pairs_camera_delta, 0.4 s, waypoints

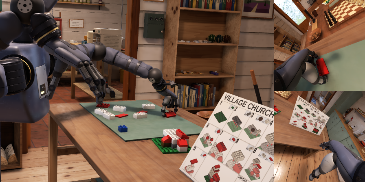R -144 11 870, -5 98 19, 100 6 -1, 96, tips 15 -12 123, 21 106 124, 4 106 125, -13 107 122, -28 104 102. L 166 110 1913, -6 98 19, -75 8 -66, 46, tips 15 -5 125, 16 -88 126, 6 -43 74, -10 -40 66, -21 -39 59. Base. Camera 1295, 5 -98 -19

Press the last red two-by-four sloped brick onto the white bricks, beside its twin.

R: position x=+0 y=+0 z=+0 | L: position x=+0 y=+0 z=+0 grip=-21 thumb thumb_x=+0 thumb_y=-13 thumb_z=-1 index index_x=+0 index_y=+14 index_z=-1 middle middle_x=+0 middle_y=+0 middle_z=-1 ring ring_x=+0 ring_y=+0 ring_z=-1 little little_x=+0 little_y=+0 little_z=-1 | base forward=+0 left=+0 turn_left=+0.0
